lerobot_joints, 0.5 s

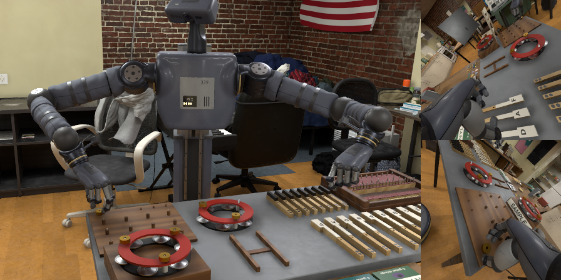R joints 25 75 -41 111 92 -48 -35, 442 -305 38, 0 0 -100, 55 83 0, 33, tips 15 23 125, 24 71 126, 6 71 126, -10 40 66, -21 39 60. L joints 55 63 -46 79 102 -75 -53, 559 385 132, 0 0 -100, -50 87 0, 31, tips 16 -15 107, 16 -79 108, 6 -44 74, -9 -40 66, -21 -39 59. Torso joints 672. Base. Camera 1655 -98 584, -96 9 -27, 9 100 3
{"right_j1.pos": 24.6, "right_j2.pos": 75.1, "right_j3.pos": -41.2, "right_j4.pos": 111.0, "right_j5.pos": 92.0, "right_j6.pos": -48.0, "right_j7.pos": -34.9, "right_grip.pos": 34, "right_thumb_x.pos": 14.6, "right_thumb_y.pos": 22.9, "right_thumb_z.pos": 124.6, "right_index_x.pos": 24.1, "right_index_y.pos": 70.7, "right_index_z.pos": 125.7, "right_middle_x.pos": 6.5, "right_middle_y.pos": 70.5, "right_middle_z.pos": 126.0, "right_ring_x.pos": -10.1, "right_ring_y.pos": 40.4, "right_ring_z.pos": 66.2, "right_little_x.pos": -21.4, "right_little_y.pos": 38.8, "right_little_z.pos": 59.6, "left_j1.pos": 54.8, "left_j2.pos": 62.6, "left_j3.pos": -46.1, "left_j4.pos": 78.7, "left_j5.pos": 101.7, "left_j6.pos": -74.8, "left_j7.pos": -53.3, "left_grip.pos": 32, "left_thumb_x.pos": 15.8, "left_thumb_y.pos": -15.3, "left_thumb_z.pos": 107.1, "left_index_x.pos": 15.7, "left_index_y.pos": -78.8, "left_index_z.pos": 107.9, "left_middle_x.pos": 6.1, "left_middle_y.pos": -43.6, "left_middle_z.pos": 73.8, "left_ring_x.pos": -9.4, "left_ring_y.pos": -40.2, "left_ring_z.pos": 65.6, "left_little_x.pos": -21.5, "left_little_y.pos": -39.2, "left_little_z.pos": 59.5, "t1.pos": 671.6, "forward.pos": 0.0, "left.pos": 0.0, "turn_left.pos": 0.0}

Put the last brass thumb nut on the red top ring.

{"right_j1.pos": 23.9, "right_j2.pos": 74.3, "right_j3.pos": -41.7, "right_j4.pos": 110.2, "right_j5.pos": 91.3, "right_j6.pos": -47.1, "right_j7.pos": -35.5, "right_grip.pos": 34, "right_thumb_x.pos": 14.7, "right_thumb_y.pos": 22.3, "right_thumb_z.pos": 124.6, "right_index_x.pos": 24.0, "right_index_y.pos": 70.1, "right_index_z.pos": 125.7, "right_middle_x.pos": 6.4, "right_middle_y.pos": 70.3, "right_middle_z.pos": 125.9, "right_ring_x.pos": -10.1, "right_ring_y.pos": 40.4, "right_ring_z.pos": 66.3, "right_little_x.pos": -21.1, "right_little_y.pos": 38.9, "right_little_z.pos": 59.1, "left_j1.pos": 54.8, "left_j2.pos": 62.6, "left_j3.pos": -46.1, "left_j4.pos": 78.7, "left_j5.pos": 101.7, "left_j6.pos": -74.8, "left_j7.pos": -53.3, "left_grip.pos": 32, "left_thumb_x.pos": 15.7, "left_thumb_y.pos": -15.0, "left_thumb_z.pos": 106.9, "left_index_x.pos": 15.4, "left_index_y.pos": -78.9, "left_index_z.pos": 107.9, "left_middle_x.pos": 6.1, "left_middle_y.pos": -43.5, "left_middle_z.pos": 73.4, "left_ring_x.pos": -9.5, "left_ring_y.pos": -40.3, "left_ring_z.pos": 65.6, "left_little_x.pos": -21.3, "left_little_y.pos": -39.2, "left_little_z.pos": 59.5, "t1.pos": 671.6, "forward.pos": 0.0, "left.pos": 0.0, "turn_left.pos": 0.0}
